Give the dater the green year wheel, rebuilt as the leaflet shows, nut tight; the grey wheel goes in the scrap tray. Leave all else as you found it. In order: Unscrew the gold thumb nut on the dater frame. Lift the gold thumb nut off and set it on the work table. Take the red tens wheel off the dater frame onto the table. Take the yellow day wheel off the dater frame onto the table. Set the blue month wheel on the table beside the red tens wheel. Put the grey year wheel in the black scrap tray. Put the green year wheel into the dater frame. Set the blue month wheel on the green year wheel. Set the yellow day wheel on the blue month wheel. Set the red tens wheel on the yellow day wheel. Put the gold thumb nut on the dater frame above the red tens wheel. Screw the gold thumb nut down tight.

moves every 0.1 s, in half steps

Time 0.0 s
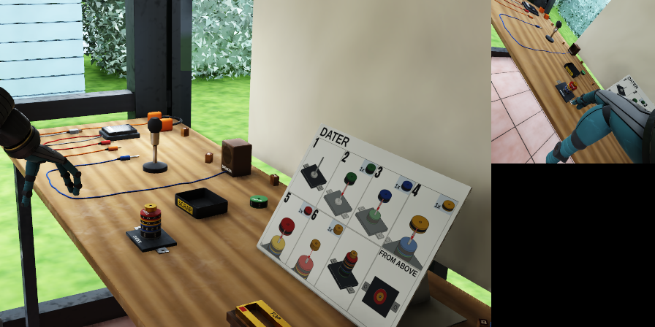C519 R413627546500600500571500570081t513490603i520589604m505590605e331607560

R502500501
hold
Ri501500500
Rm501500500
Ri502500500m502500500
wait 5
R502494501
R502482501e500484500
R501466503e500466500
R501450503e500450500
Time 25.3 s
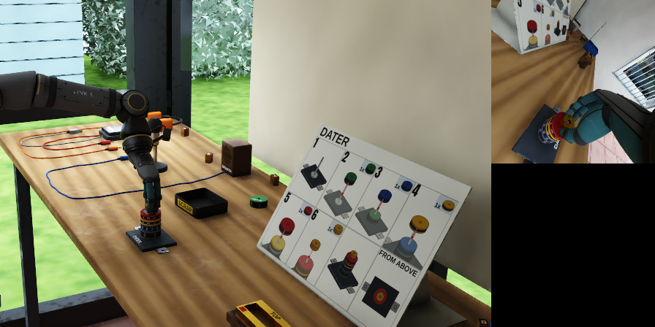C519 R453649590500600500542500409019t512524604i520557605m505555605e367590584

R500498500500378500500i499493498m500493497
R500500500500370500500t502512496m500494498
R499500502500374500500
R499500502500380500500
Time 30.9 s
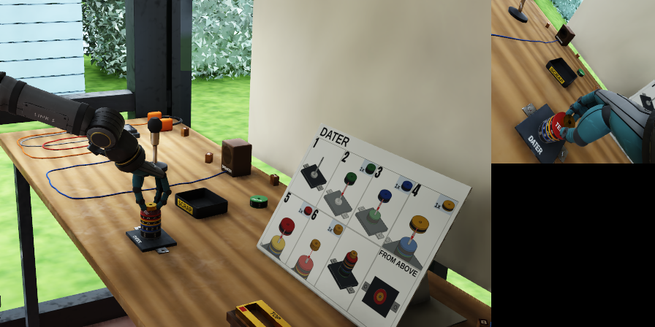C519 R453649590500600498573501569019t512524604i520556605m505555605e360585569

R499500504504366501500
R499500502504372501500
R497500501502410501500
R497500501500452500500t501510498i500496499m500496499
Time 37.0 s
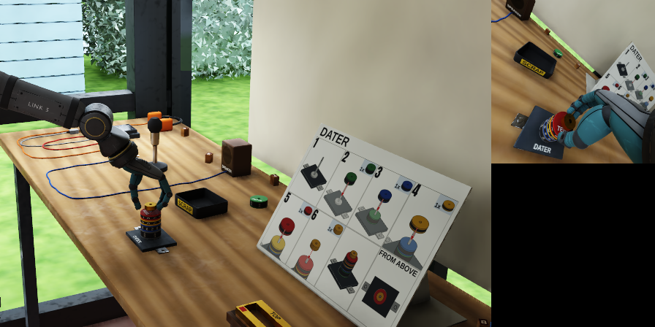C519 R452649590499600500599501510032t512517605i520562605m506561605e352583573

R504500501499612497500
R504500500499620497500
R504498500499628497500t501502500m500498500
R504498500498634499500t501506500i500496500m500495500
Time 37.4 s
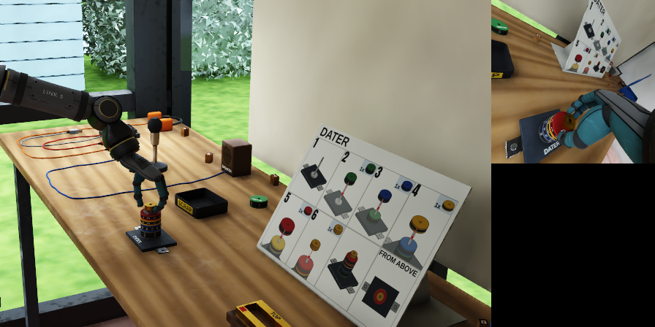C519 R453649590499600501583501445032t512517605i520562605m506561605e357585578

R502500501498632499500
R500502500497598501500t500505500m500495500
R499502502498556499500t500505500i500496500m500495500
R500500500m500499500
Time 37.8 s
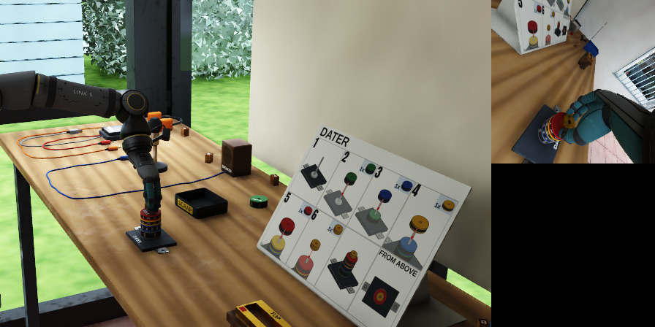C519 R453649590500600500535500406022t513523605i520558605m506556606e369591585

R500500500500502500500t500499500i500496501m500501500
R500500500499464502500t500504499i500499500m500497499
R500500500499420502500t501510497i499497499m499493498
R500500500500386500500t501511497
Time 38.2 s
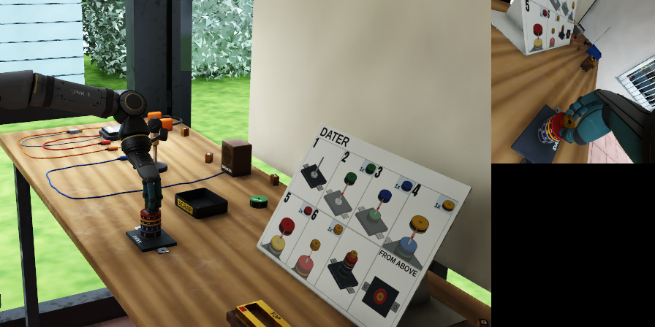C519 R453649590500600500550500413020t513524605i520557605m505555605e366589583

R500500500500372500500i499496498
R499498502500372500500
R499500502500376500500t500510497i500495499
R499498502500384500500t499509498
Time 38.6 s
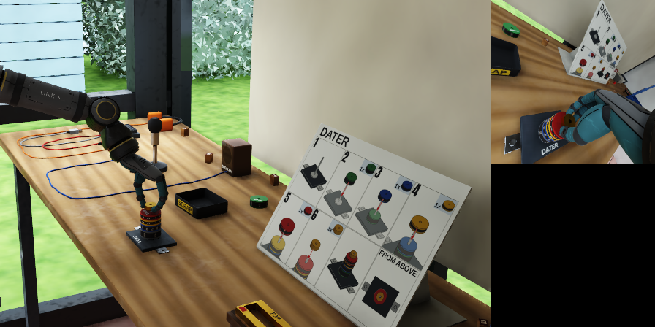C519 R453649590499600500596501471019t514525604i520557605m505555606e354583575

R502500501500392500500t499510498i499494499m501493498
R502500501500396500500t499511497i499493498m501491497
R502500501503392499500t500512496
R501500503503384499500
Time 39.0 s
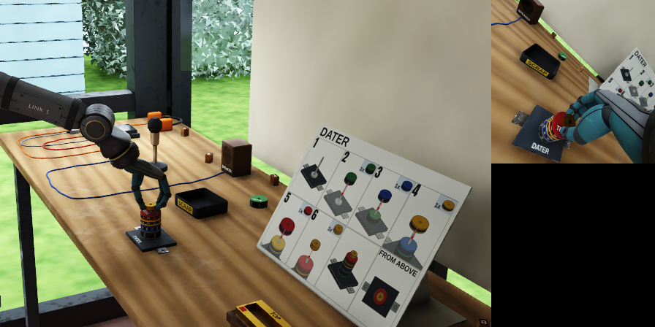C519 R453649590499600499597501526018t513525604i520557605m505556606e354583572

R501498503503376499500e567522462
R500498504502370501500
R500498504502366501500
R499498504502366501500
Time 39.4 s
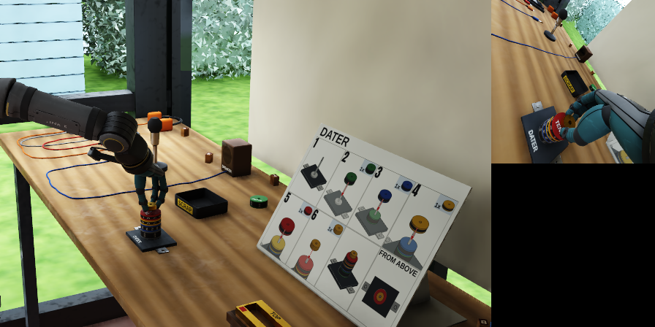C519 R453649590500600499546501589019t512524604i520555605m506555606e367588565

R499500502500398500500
R497500501500442500500t502513497i499497500m500494498
R497500501500478500500t501506499i500499500m500497499
Rt499500500i500500499m500501500
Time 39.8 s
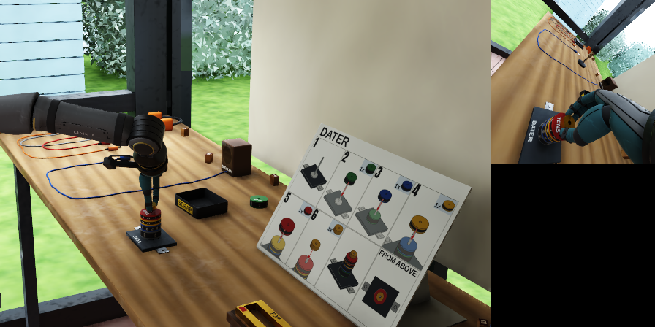C519 R453649590500600500502500600019t512523605i520555605m506554606e377596562

R499500502499530502500t500499500i500501500m500501500
R499498502497574501500t500499500i500502500m500502500
R497498501498612499500t500499500i500503501m500502500
R498496499498628499500t501497500i500504500m500504500
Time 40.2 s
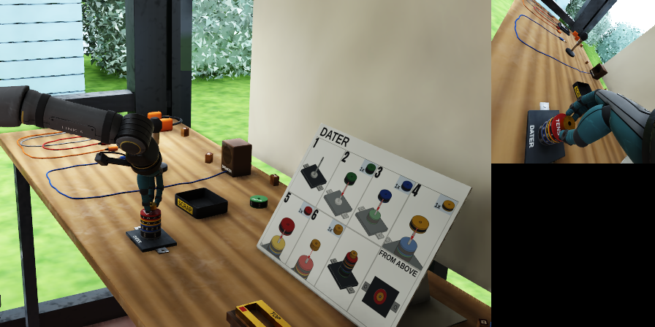C519 R453648590499600500535501594024t511520605i520557605m505557606e370590564

R498498499500632500500t501496499i500504500m500506499
R501498498500630500500
R500500500501624498500t501498500m500502500
R502498501499614497500
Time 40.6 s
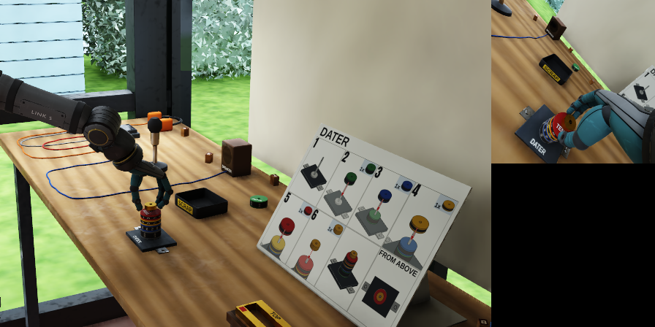C519 R453649590498600500591502542032t512517604i520561605m505562605e355583571

R501498503499606497500
R503498503498606499500
R504500501499612497500
R504500500499620497500
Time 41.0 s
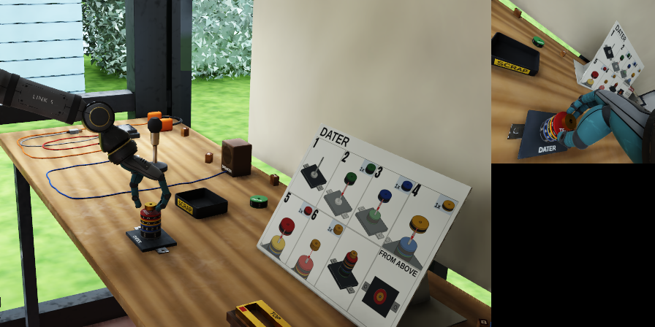C519 R452649591498600500598502480032t513517605i520561605m505562605e353583575

R504500500497628497500t500502500m500498500
R503498499498632499500t500506500i500496501m500495500
R503498499498632499500m500495500
R500500500498602499500t500505500i500496500m500494500
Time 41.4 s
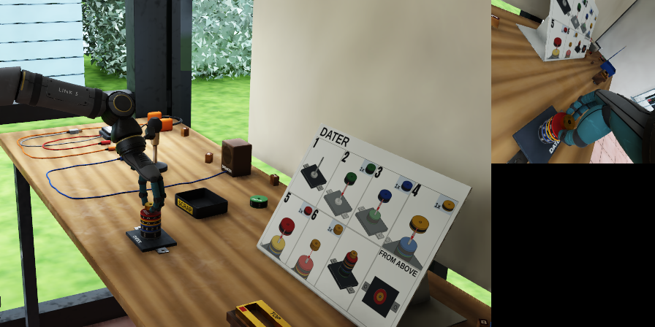C519 R453648590500600501557501418025t513521605i520558606m505558605e364588582

R499502502498560499500t500505500i500493500m500494500
Rt500499500m500497500
R500500500t501501499i499499499m500498499
R500500500499470502500t501507498i499498498m500496498
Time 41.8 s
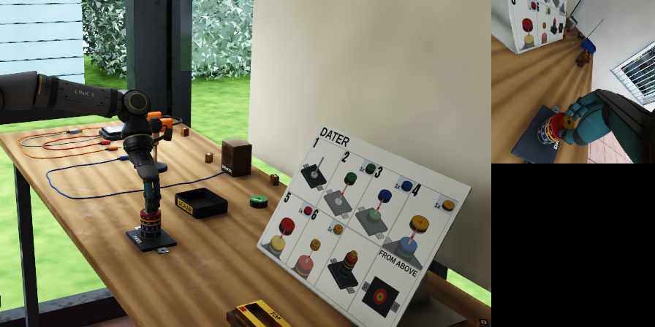C519 R453648590500600500533500406021t512521605i521555606m506555606e369591585

R499500502499426502500t502513497i499495498m499494497
R499500502500388500500
R499500502500370500500
R499500502500370500500t500511497i499493498
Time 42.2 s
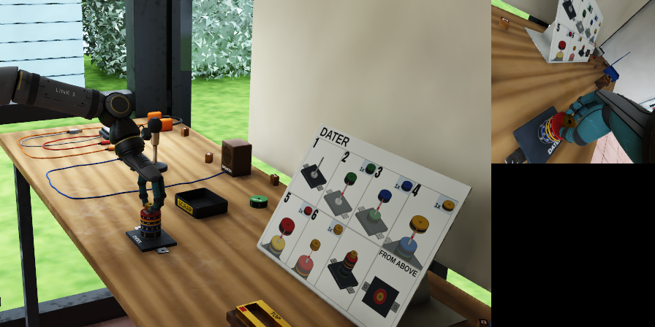C519 R453649590499600500577500436019t513524604i520556605m505554605e359585579

R499500502500376500500m500494498
R499500502500384500500t500511497i499492498
R499500502500390500500
R500500500502396501500m501492497
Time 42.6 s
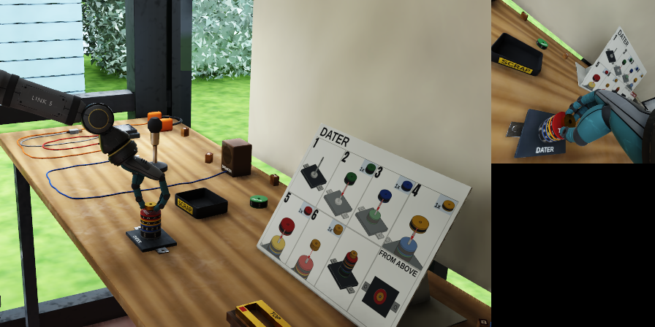C519 R453649590499600499600501494019t513525604i521556605m505555605e352583573

R502500501502392501500
R501500503502386501500
R500500504502378501500e566522464
R500500504504372501500
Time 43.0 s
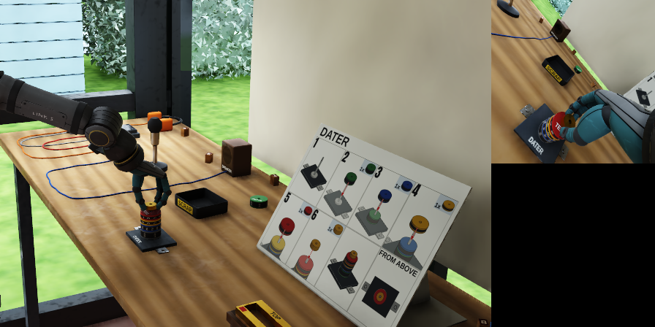C519 R453649590500600498578502563019t513524604i521556605m506555605e358585570

R499498504504368501500
R499498504504366501500
R497500501502392501500
R497500501502436501500i499495498m499495498
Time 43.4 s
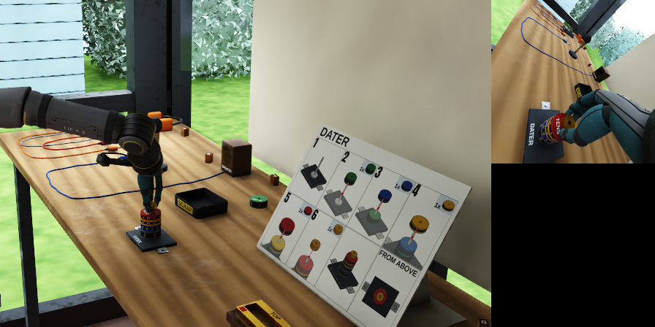C519 R453649590500600499513501599019t512523604i520554605m506554605e375594563

Rt501506498i499498499m500498499
Rt500501500i500501500m500501500
Rt500499500
Rt500499500i500502500m500502500
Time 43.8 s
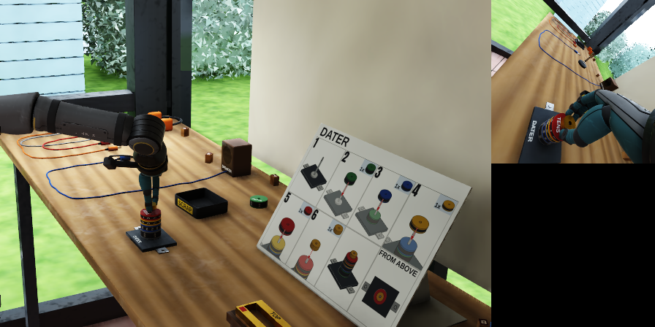C519 R453649590500600500502500600022t512521605i520556605m505556605e377596562

Rt500498500i500502500m500502500
Rt500497500i500504500m500503500
Rt501495500i500505500m500505500
R502500501500498500500t501497500
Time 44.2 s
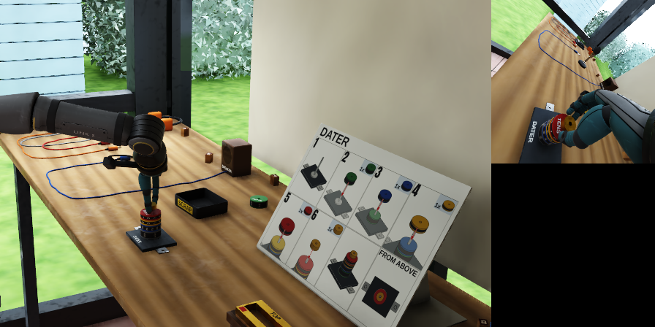C519 R453649590500600500502500600030t512517604i520560605m505560605e377596562

hold
R502500501500526500500
R500498500500570500500
R498496499500608500500
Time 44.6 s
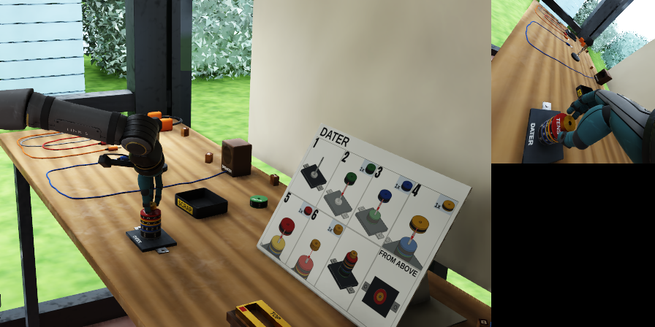C519 R453649590500600500524500597032t512517604i520562605m505561605e374593563

R498496499500628500500
R500496500500630500500
R500498500500630500500
R500498500501622498500
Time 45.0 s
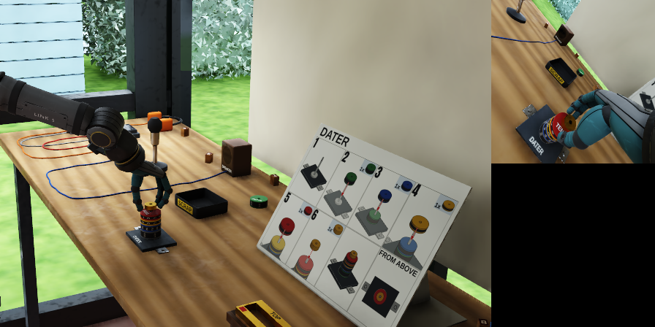C519 R453649590498600499585502552032t512517604i520562605m505561605e358584569

R499498502499614497500
R501498503499606497500
R503500503500606500500
R504500501501610498500
